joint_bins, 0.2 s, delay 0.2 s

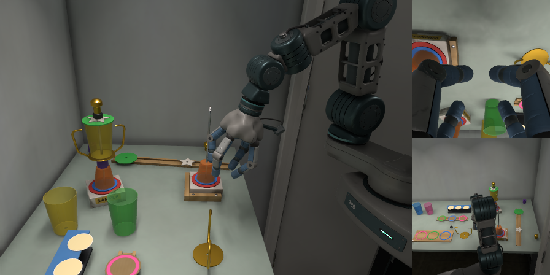R joints 75 -77 3 125 4 37 -36, 469 -167 158, 26 -5 -97, 80 58 18, 58, tips 0 -28 158, 28 0 158, 0 49 158, -49 0 157. Torso joints 586. Base. Camera 747 469 553, -29 -86 -41, -95 30 5

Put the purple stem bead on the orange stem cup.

128 128 129 128 128 128 128 93 128 128 128 128 128 128 128 128 128 128 128 128 128 94 130 107
